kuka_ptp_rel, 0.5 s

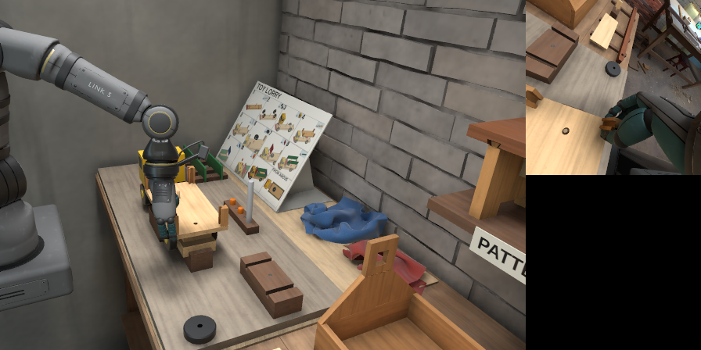R joints 54 3 25 115 -19 62 96, 358 -193 117, 17 33 -93, -40 -84 -38, 7, tips 13 29 104, 21 54 105, 5 42 104. Torso joints 472. Camera 147 -914 576, 45 79 -41, 88 -47 6

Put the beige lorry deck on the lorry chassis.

PTP_REL {A1 -0.52, A2 0.76, A3 0.14, A4 0.05, A5 -1.14, A6 -0.05, A7 1.28}
GRIP(0.0)
SET_thumb({thumb_x -0.7, thumb_y -3.8, thumb_z 1.0})
SET_index({index_x 1.4, index_y 6.2, index_z 2.1})
